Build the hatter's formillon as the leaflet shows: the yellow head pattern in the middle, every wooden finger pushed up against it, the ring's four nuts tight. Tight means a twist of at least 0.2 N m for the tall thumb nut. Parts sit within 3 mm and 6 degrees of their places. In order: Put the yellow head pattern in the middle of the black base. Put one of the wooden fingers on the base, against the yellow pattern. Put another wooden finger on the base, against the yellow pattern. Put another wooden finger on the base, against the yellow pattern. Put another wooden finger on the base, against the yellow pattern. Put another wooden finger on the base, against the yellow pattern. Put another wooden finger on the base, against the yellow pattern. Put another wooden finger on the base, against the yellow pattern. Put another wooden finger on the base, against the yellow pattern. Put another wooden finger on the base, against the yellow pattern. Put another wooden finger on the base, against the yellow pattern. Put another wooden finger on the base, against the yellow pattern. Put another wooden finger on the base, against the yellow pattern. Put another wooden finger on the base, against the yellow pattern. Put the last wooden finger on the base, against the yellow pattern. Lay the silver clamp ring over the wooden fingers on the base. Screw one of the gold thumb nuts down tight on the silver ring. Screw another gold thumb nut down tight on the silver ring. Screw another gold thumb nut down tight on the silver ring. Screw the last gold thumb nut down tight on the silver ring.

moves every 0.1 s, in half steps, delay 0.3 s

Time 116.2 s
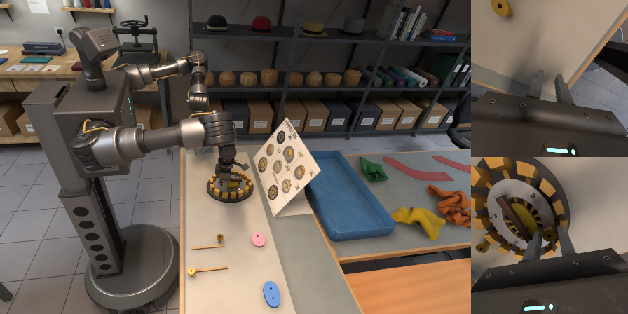C538 R503709463500600499521499402032e495602415 L468706518500600500408500460024e462605570

R500500500500382500500
R500500500500382500500e500498496
R498500501500382500500
R500500500501382502500e501504497
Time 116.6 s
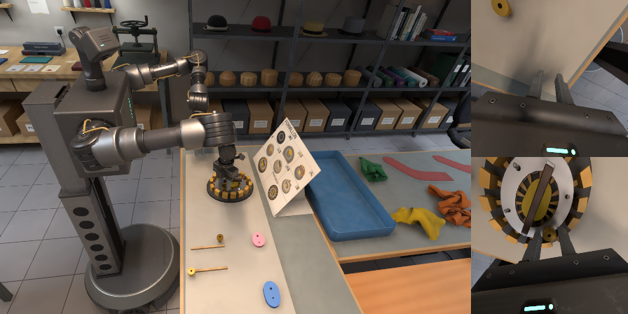C538 R504709463501600500589499454032e495602415 L468706518500600500408500460024e462605570

R500498500500382500500
R499500498500382500500e501502497
R500500500500382500500
R500500500500384500500
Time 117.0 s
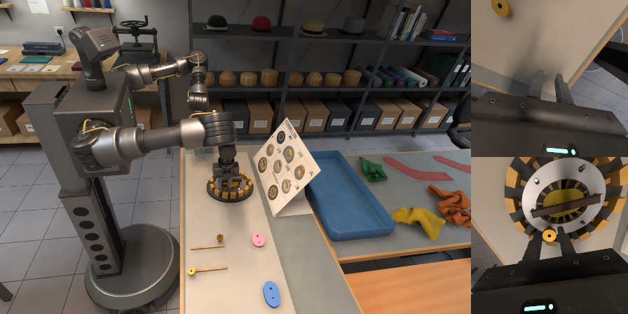C538 R503709463500600500592500539032e495602415 L468706518500600500408500460024e462605570

R500498500500398500484
R498498501500476500500
R500500500500560500500
R499500498500604500500
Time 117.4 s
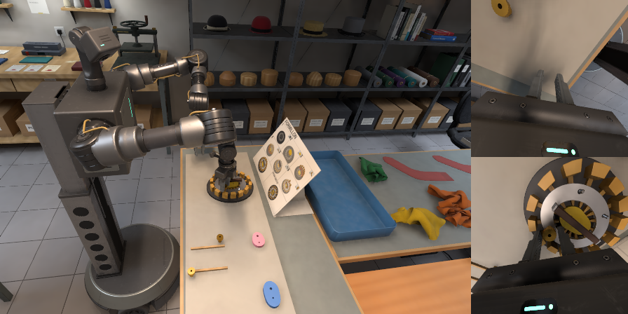C538 R503709463500600500534500594032e494599416 L468706518500600500408500460024e462605570

R502502499500612500500
R502502499500612500500
R501500497500610500500
R501500497500612500500
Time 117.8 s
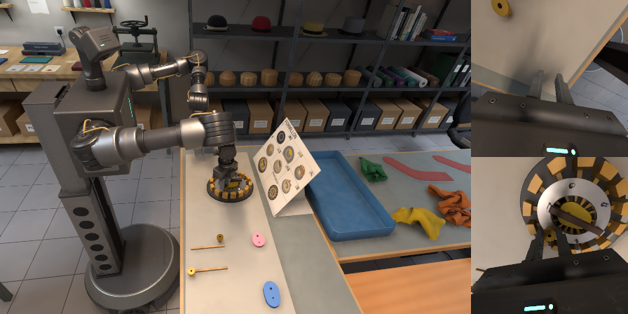C538 R503709463500600500581500559024e495603414 L468706518500600500408500460024e462605570

R499502498500612500500e503518492
R499502498500610500490
R499502498500610500500
R499500498500610500500
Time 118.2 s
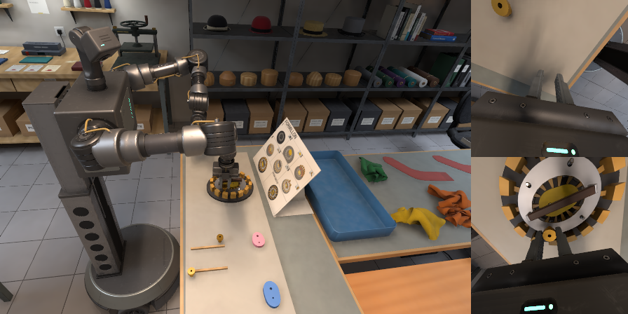C538 R503709463500600500598500480024e496608411 L468706518500600500408500460024e462605570

R499500498500610500500
R499500498500610500500
R499502498500612500500e501518497
R499502498500610500500e500498500
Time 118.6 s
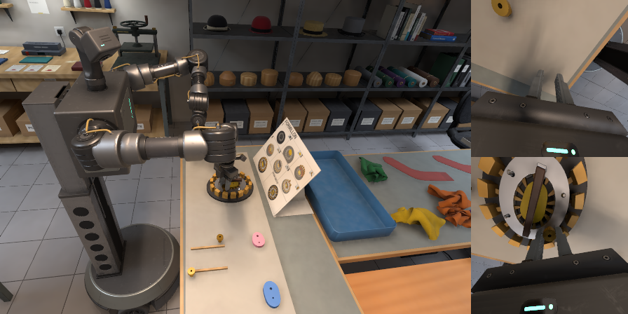C538 R504709463500600500553500415024e497613409 L468706518500600500408500460024e462605570

R497502499500610500500
R497502499500610500500e500504500
R498500501500604500500e499492507
R498500501500566500500
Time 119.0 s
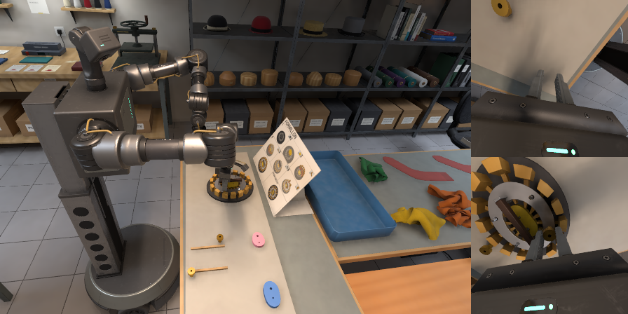C538 R504709463501600500464500407024e497615408 L468706518500600500408500460024e462605570

R498500501501524502500
hold
R500500500500502500500
hold
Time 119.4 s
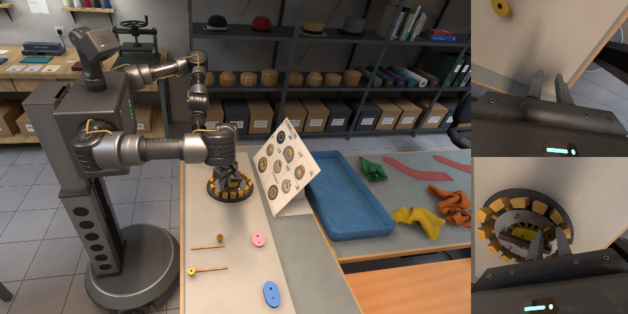C538 R503709463500600500431500428024e497614409 L468706518500600500408500460024e462605570

hold
R500500500500528500500
R500500500500558500500
R500500500500570500500e501506497
R498500501500564500500e499488507
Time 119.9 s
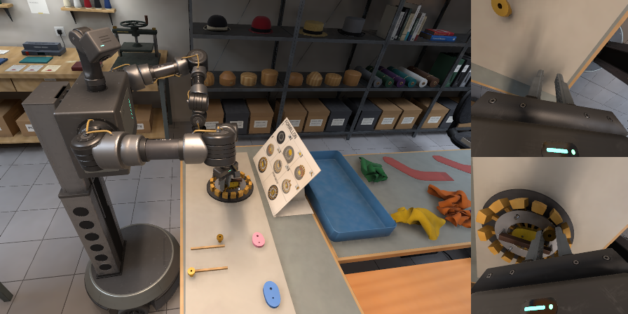C538 R503709463500600500425500433024e497615408 L468706518500600500408500460024e462605570

R498500501500542500500
hold
hold
hold
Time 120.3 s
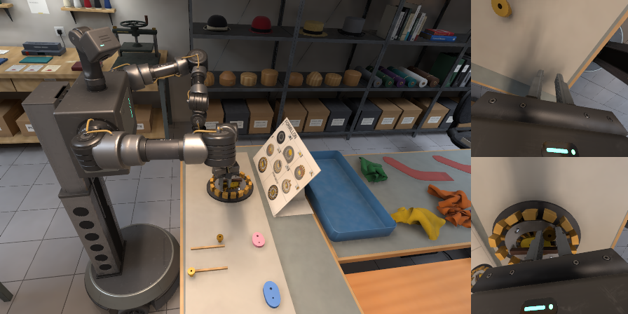C538 R503709463500600500405500470024e497614409 L468706518500600500408500460024e462605570

R500500500501552502500
R500500500501600502500e501510493
R500500500500620500500e500496500
R500500500500614500510
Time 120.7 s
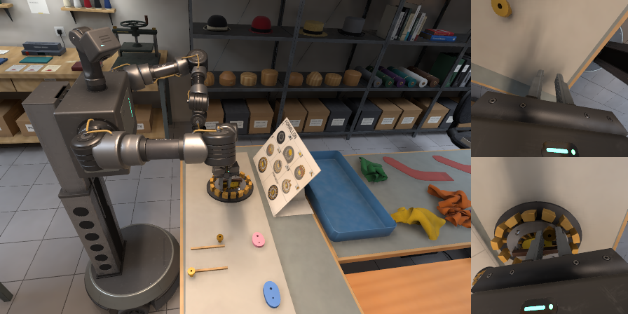C538 R503709463500600500401500485025e497615408 L468706518500600500408500460024e462605570

R500500500500572500500
hold
hold
R500498500500500500500 L500498500
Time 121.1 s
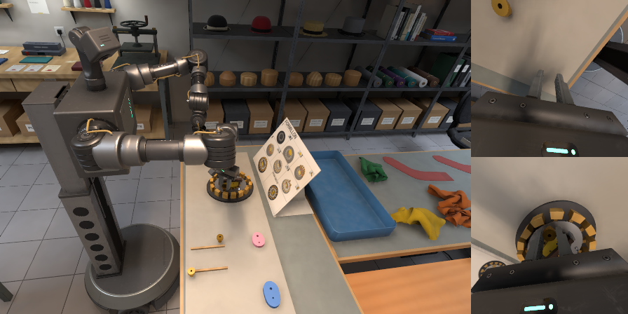C538 R503709463500600500417500556034e497616408 L468706518500600500408500460024e462605570

R500482500e498480501 L500490500
R500466500e496460502 L500482500
R498466495500498500500e496460500 L505480498500492500500
R494474487500492500500e496466486 L514484496500480500511
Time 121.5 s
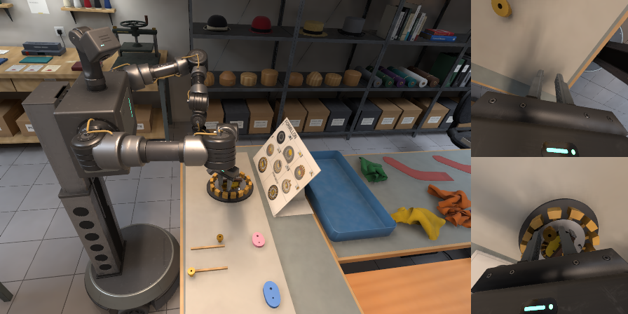C538 R504708463500600500418500557035e497615408 L469705518500600500408500460024e462604570

R489486457500476500500e495474460 L533492490500456500500
R483494424500458500500 L550498484500432500500
R476500394500444500500 L561500479502416499500
R470500375501434502500 L566500476502408499500
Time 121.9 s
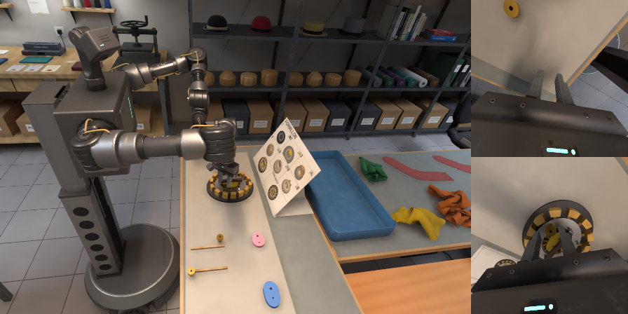C538 R502702459500600500413500550035e496607404 L472702517500600499416500445033e462602569

R464500369499430503500 L568498476500408500500
R464500367498428501500e460490378 L567498478500406500500
R467500370500428500500e448488381 L565500479500410500500
R468500372500428500500e437500377 L559504480499416498500
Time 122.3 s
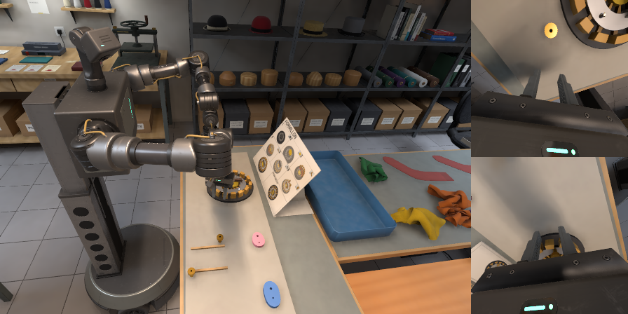C538 R495702430500600500400500499035e492605380 L488702512499600500476500403035e465606563

R466500368498426501500e427510377 L546514486501434497500
R467500370498428501500e416512382 L528526489502460499500
R467498370500428500500 L513538494500482500500
R465498371500426500500 L504544500
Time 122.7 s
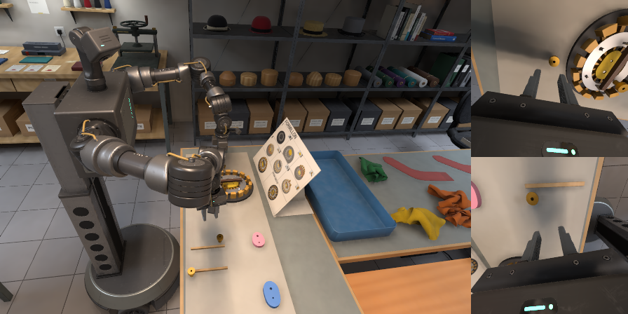C538 R489702406500600500412500453035e478605353 L498703509500600500528500404035e467611556

R467500374497430499500 L500528500
R469504384497436499500 L498508501
R477514411498450501500
R488526444498468501500
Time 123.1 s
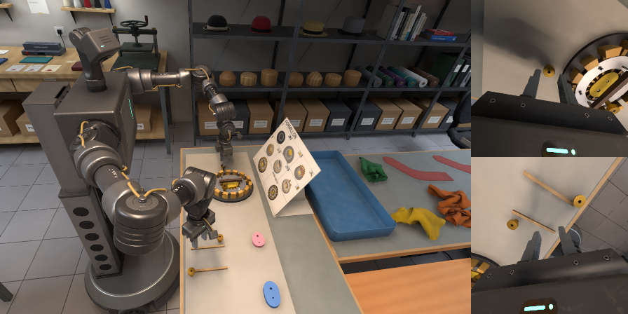C538 R482702378500600501447501415035e455611329 L500711508499600500535500406035e468617554

R496538473497484499500
R501542493
R500528500
R500510500
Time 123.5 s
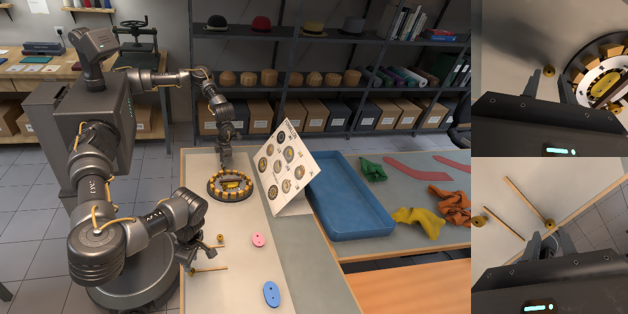C538 R478709364500600500472500404035e442618321 L500711508500600500535500406035e468617554

hold
hold
hold
hold
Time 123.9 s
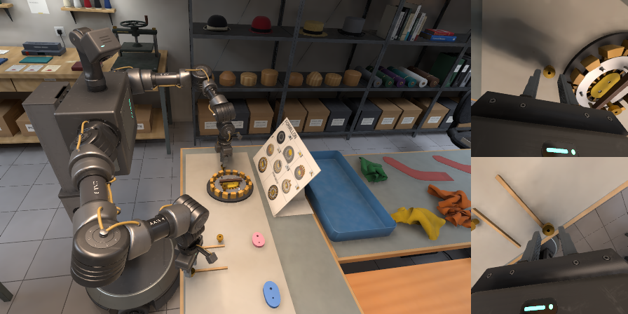C538 R478711364500600500472500404035e443619322 L500711508500600500535500406035e468617554

R501498502
R501498502 L500500500
hold
R501500502
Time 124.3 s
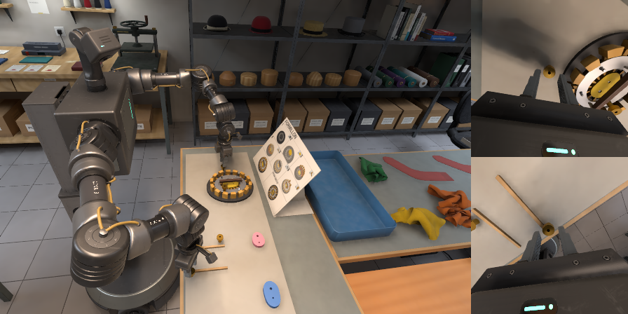C538 R478711364500600500472500404035e443619322 L500711508500600500535500406035e468617554

hold
hold
L498514501
L498528501
L500528500
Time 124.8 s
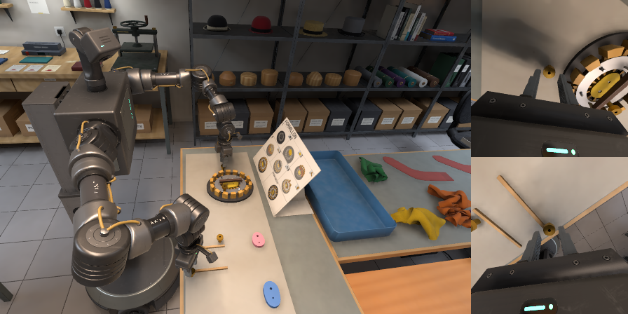C538 R479711365500600500472500404035e444619322 L500711508500600500535500406035e468617554

L500518500500500500484
L500508500
hold
hold
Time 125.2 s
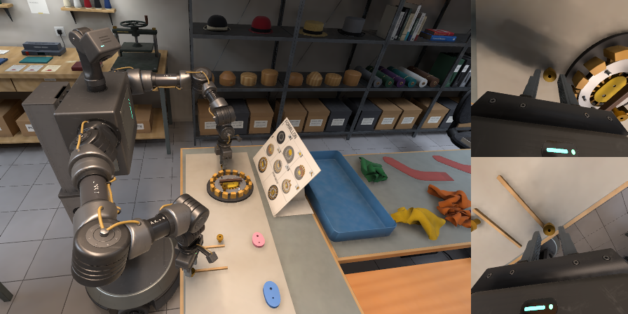C538 R479711365500600500472500404035e444619322 L500716508499600500535500406035e469621553

hold
hold
L500496500500500500492
L500478500
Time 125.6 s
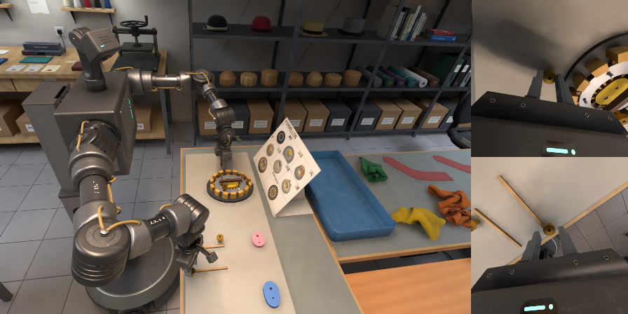C538 R479711365500600500472500404035e444619322 L500716508500600500535500406025e469621553

L500454500500498500500e498462505
L502426499500492500500e496444502
L502414495500482500500e493426499
L508432490500456500500e496446486
L514460483500428500500e500470476
